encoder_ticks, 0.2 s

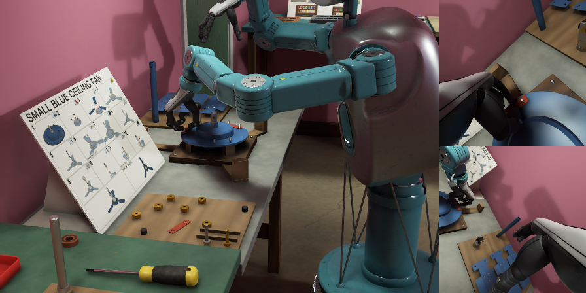R joints 99 43 -30 116 73 -115 39, 537 -231 272, 0 0 -100, 97 26 0, 96, tips 15 -12 123, 21 106 124, 4 106 125. L joints 102 20 -77 85 64 -87 54, 628 58 57, -27 3 -96, -95 15 27, 4, tips 18 -32 107, 19 -59 108, 6 -44 65. Torso joints 96. Base. Camera 449 1633 616, 5 -93 -36, -100 -5 -2
3174,2539,1703,3371,2879,738,2496,96,15,-12,123,21,106,124,4,106,125,3205,2273,1176,3016,2773,1063,2662,4,18,-32,107,19,-59,108,6,-44,65,96,0,0,2048

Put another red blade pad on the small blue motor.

3174,2538,1703,3371,2879,738,2496,96,15,-12,123,21,106,124,4,106,125,3204,2273,1175,3017,2772,1064,2663,0,18,-34,106,19,-57,107,6,-44,65,96,0,0,2048
